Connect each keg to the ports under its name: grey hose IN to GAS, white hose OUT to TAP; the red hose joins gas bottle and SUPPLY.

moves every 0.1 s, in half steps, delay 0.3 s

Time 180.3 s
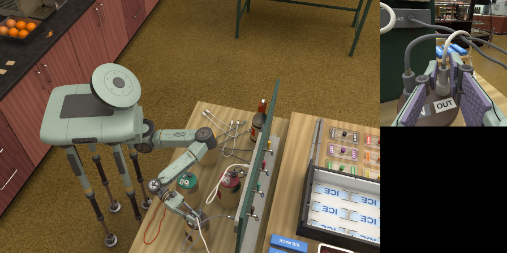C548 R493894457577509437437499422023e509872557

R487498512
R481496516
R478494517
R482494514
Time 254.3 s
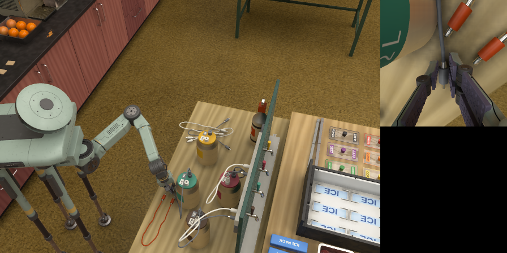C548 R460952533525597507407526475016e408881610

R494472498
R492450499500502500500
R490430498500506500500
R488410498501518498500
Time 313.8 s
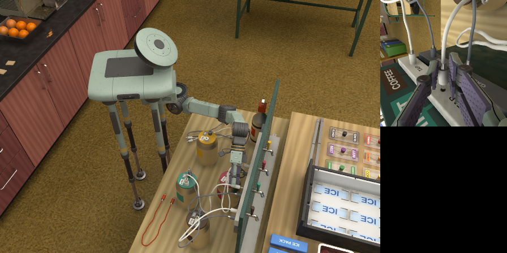C548 R540862481486565425520576562016e539873601

hold
R505502498
R507502498
R510502495
R513502494499498497500
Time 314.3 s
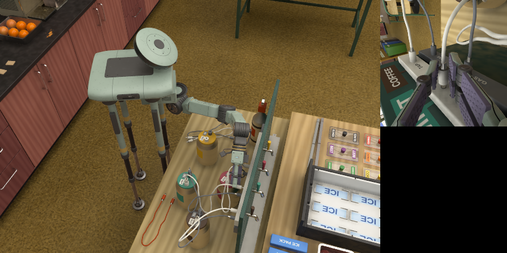C548 R541861481486565425520576562016e539873601

R517502494
R521502491499496497500
R523502491
R523502491497496497500
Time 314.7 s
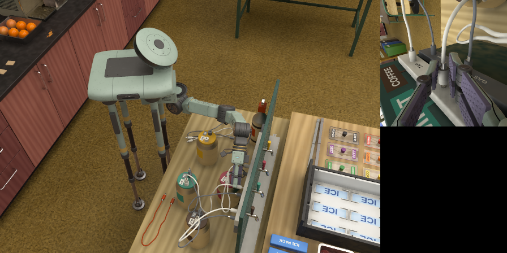C548 R542861481487565425520576562016e538873600

R525504490
hold
hold
R527504491496496494500
R531504491
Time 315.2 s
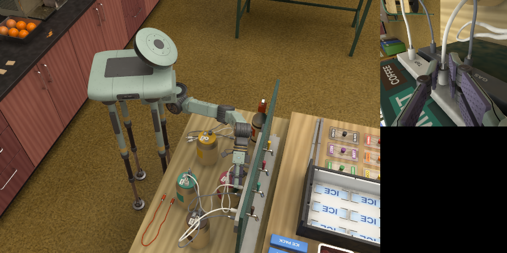C548 R542861481487565425520576562016e538872600

R533504491
R535506492497494497500
hold
hold
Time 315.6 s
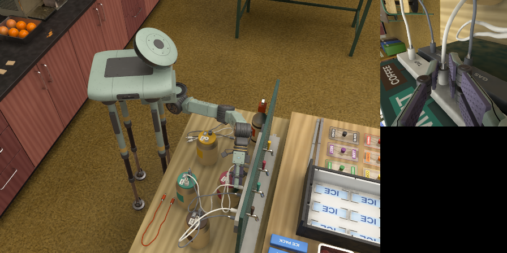C548 R543861480487565425521576562016e538872600

R512504496498496499500
R500502500497500501500
R497502501
R497502501500500500500
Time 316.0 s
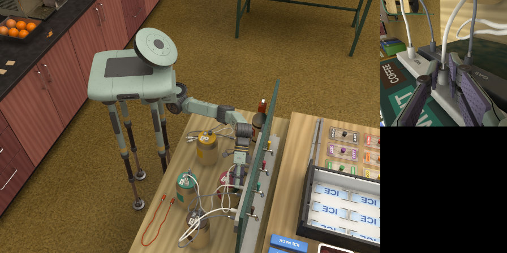C548 R543861480487565425520576562016e538872600

hold
hold
R500500500502500501518
R502500501500500500500
hold
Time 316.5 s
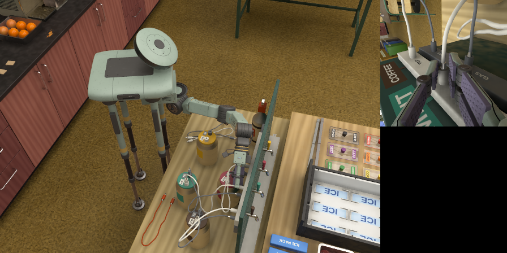C548 R543861480486564424520577561016e539873601

hold
R500494506
R499488513
R501482520
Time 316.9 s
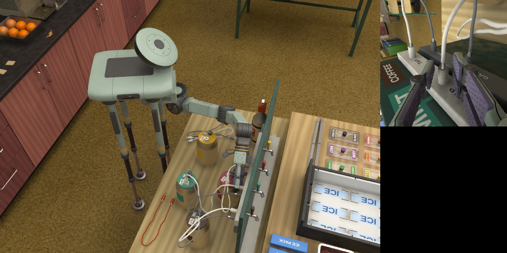C548 R544861480486564424520577561034e539873601

R500482522
R501484520
R501488515
R499494508
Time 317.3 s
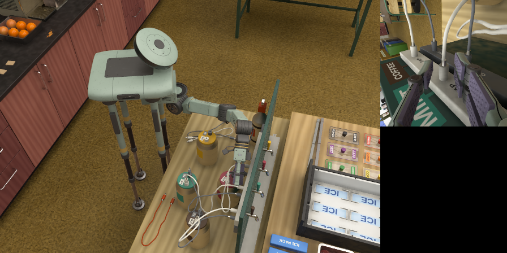C548 R544858484487564424520577561034e540872603

hold
hold
hold
hold
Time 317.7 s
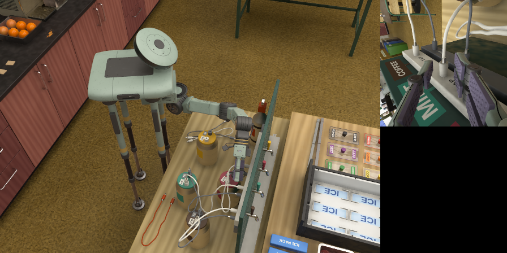C548 R544857486486564424520577561034e541871605

R502480518
R505456538
R508434557500498500500
R507422567
R509418572501496498500
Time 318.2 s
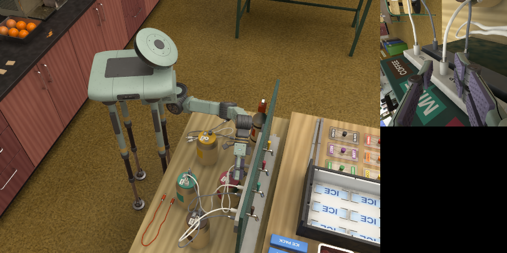C548 R544852490487564424520577561034e541869607

R513420578502492494516e498456538
R516434581505486491500
R522454583509480488500
R524498582512476485500
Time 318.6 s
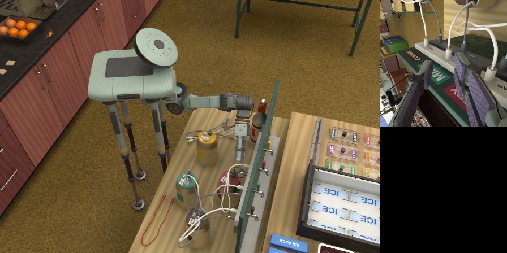C548 R546835506491565424519576562035e541860615

R526542578517472483500
R525574569519476484500
R518586565520482486500e528528560
R516590566520488488500
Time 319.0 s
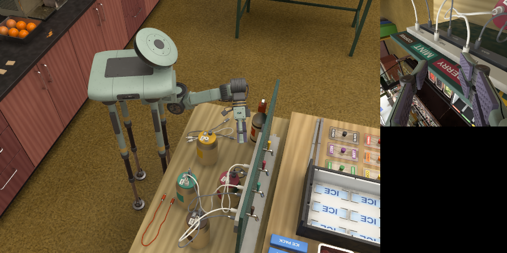C548 R551833524511571430515568572050e545855630

R512590564518490492500
R510590568518492492500
R508588567519496494500
R506586569519498496500
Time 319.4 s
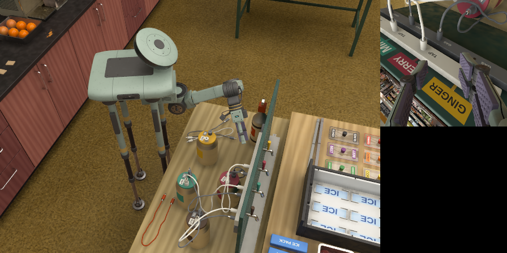C548 R555852538526577442512557581050e551862644

R503584570518500498500e513540554
R500582573518500498500e512544554
R499582575518500498500
R499578577517502500500e496524571
